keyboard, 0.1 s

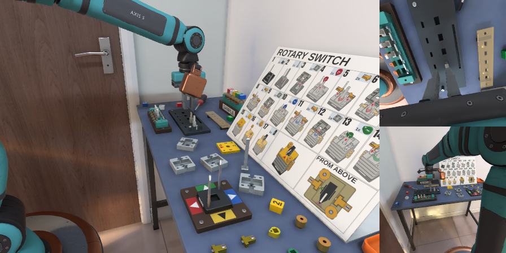R -6 261 784, -1 100 0, 95 1 31, 15. Camera 1119, 0 40 91, 100 0 0

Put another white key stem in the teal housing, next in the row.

> r1 s1
